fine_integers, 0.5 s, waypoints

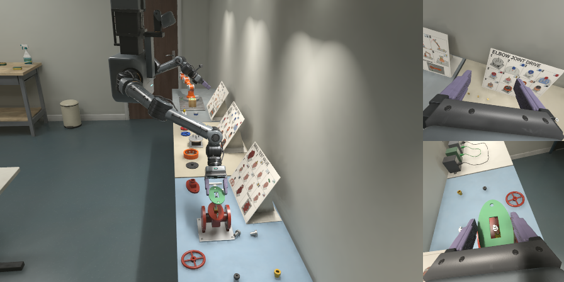R 570 -633 1020, 16 -73 -67, -98 -21 1, 74. L 393 545 1209, 72 26 -64, 34 -94 0, 94. Base. Camera 638 -1880 1856, -7 91 -42, 100 9 3
57022,-63257,102043,19303,-15475,8572,7430,39289,54540,120857,-26794,-4765,-12554,9400,0,0,0

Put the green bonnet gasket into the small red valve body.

57036,-63218,97155,19320,-15475,8596,6437,39317,54546,120876,-26795,-4760,-12555,9400,-1,-7,0
